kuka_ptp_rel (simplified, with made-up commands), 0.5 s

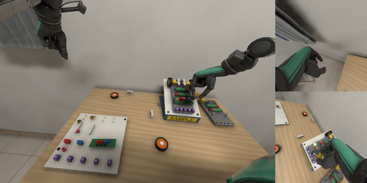R joints 57 119 -39 120 117 -59 0, 391 -408 1025, -12 6 -99, 98 18 -10, 9, tips 15 29 124, 15 61 125, 7 45 63, -10 42 56, -22 42 51. L joints 113 10 -72 47 53 -95 57, 698 114 1123, 0 0 -100, -89 -47 0, 12, tips 15 -28 124, 15 -66 125, 6 -44 74, -10 -40 66, -21 -39 59. Torso joints 201. Base. Head -20 26. Camera 165 -32 1265, 75 -31 -58, -34 -94 6

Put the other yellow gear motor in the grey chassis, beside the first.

R: PTP_REL {A1 -1.04, A2 -0.94, A3 -7.70, A4 -16.07, A5 0.17, A6 -0.61, A7 -4.57}
R: GRIP(0.0)
L: PTP_REL {A1 0.00, A2 0.05, A3 0.01, A4 0.12, A5 0.00, A6 -0.05, A7 0.05}
L: GRIP(12.4)
